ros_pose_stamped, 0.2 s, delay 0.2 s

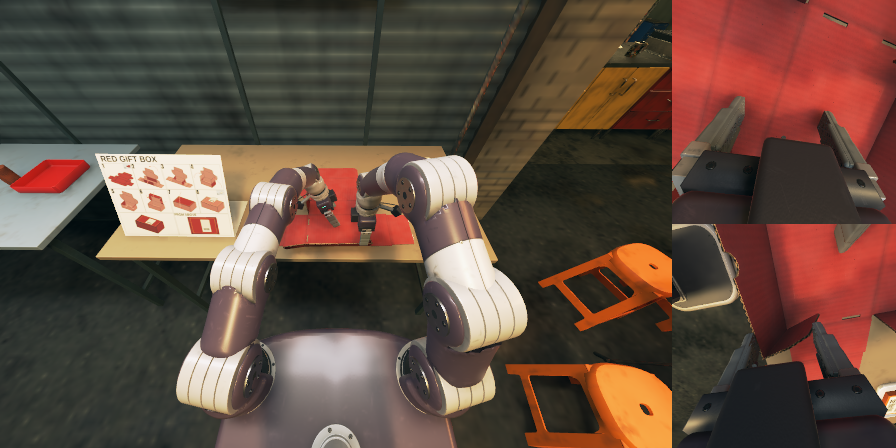R 472 -93 87, 3 0 -100, 100 1 3, 69. L 612 7 20, 4 -37 -93, -99 -16 2, 94. Base. Head 0 51. Camera 19 0 706, 62 0 -78, 0 -100 0
right_pose: {position: {x: 0.4717, y: -0.0929, z: 0.0869}, orientation: {x: 0.703, y: 0.711, z: 0.010, w: 0.008}}
right_gripper: {position: 0.0690}
left_pose: {position: {x: 0.6122, y: 0.0072, z: 0.0205}, orientation: {x: 0.749, y: -0.634, z: 0.138, w: 0.132}}
left_gripper: {position: 0.0937}
base: {forward: 0.0000, left: 0.0000, turn_left: 0.000}
head: {pan: -0.002, tilt: 0.899}

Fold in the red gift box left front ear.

right_pose: {position: {x: 0.4726, y: -0.0931, z: 0.1179}, orientation: {x: 0.750, y: 0.660, z: 0.032, w: 0.020}}
right_gripper: {position: 0.0660}
left_pose: {position: {x: 0.6041, y: 0.0167, z: 0.0693}, orientation: {x: 0.749, y: -0.641, z: 0.165, w: 0.041}}
left_gripper: {position: 0.0807}
base: {forward: -0.0001, left: 0.0001, turn_left: 0.000}
